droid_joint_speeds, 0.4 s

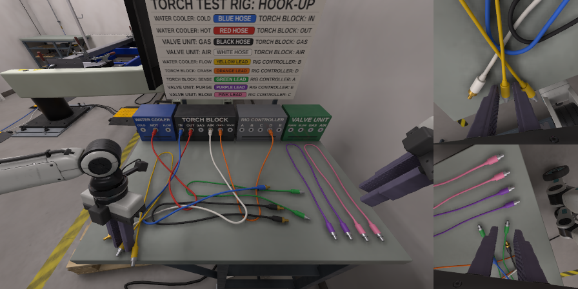R joints 125 88 -105 126 107 -95 -18, 339 -341 181, 11 17 -98, -85 53 0, 27. L joints 81 54 -93 120 93 -95 -132, 310 239 17, -28 9 -96, -32 -95 0, 23. Torso joints 370. Base. Head -2 41. Camera 154 -2 487, 76 -2 -65, -3 -100 0

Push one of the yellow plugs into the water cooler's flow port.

[0.00, 0.00, 0.00, 0.00, 0.00, 0.00, 0.00, 0.79, 0.00, 0.00, 0.00, -0.01, 0.01, 0.00, 0.00, 0.97, 0.000, 0.000, 0.000, 0.000, 0.00, 0.00]
